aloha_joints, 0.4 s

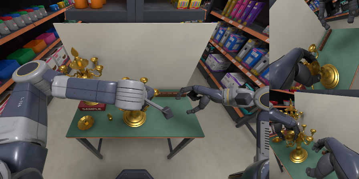R joints 80 46 -51 118 91 -91 7, 382 -215 290, -6 52 -85, 90 39 18, 56, tips 15 12 124, 24 82 125, 7 83 126, -10 41 66, -21 39 60. L joints 13 93 -82 116 56 -88 70, 394 -46 271, 10 7 -99, -86 51 -6, 32, tips 16 -23 124, 24 -70 126, 6 -69 126, -10 -40 65, -22 -39 58. Torso joints 591. Base. Head 0 47. Camera 113 -2 672, 68 0 -73, 0 -100 0
[0.232, 1.631, -1.439, 2.024, 0.982, -1.533, 1.215, 0.33, 0.016, -0.023, 0.124, 0.024, -0.070, 0.126, 0.006, -0.069, 0.126, -0.010, -0.040, 0.065, -0.022, -0.039, 0.058, 1.397, 0.799, -0.896, 2.065, 1.588, -1.592, 0.120, 0.58, 0.015, 0.012, 0.124, 0.024, 0.082, 0.125, 0.007, 0.083, 0.126, -0.010, 0.041, 0.066, -0.021, 0.039, 0.060, 0.591, 0.000, 0.000, 0.000, -0.001, 0.819]

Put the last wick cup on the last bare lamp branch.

[0.203, 1.635, -1.462, 2.024, 0.960, -1.552, 1.234, 0.31, 0.016, -0.025, 0.125, 0.023, -0.069, 0.125, 0.006, -0.069, 0.125, -0.010, -0.040, 0.064, -0.021, -0.039, 0.058, 1.397, 0.799, -0.896, 2.065, 1.588, -1.592, 0.120, 0.58, 0.015, 0.011, 0.124, 0.024, 0.082, 0.125, 0.007, 0.083, 0.126, -0.010, 0.041, 0.065, -0.021, 0.039, 0.060, 0.591, 0.000, 0.000, 0.000, -0.002, 0.819]
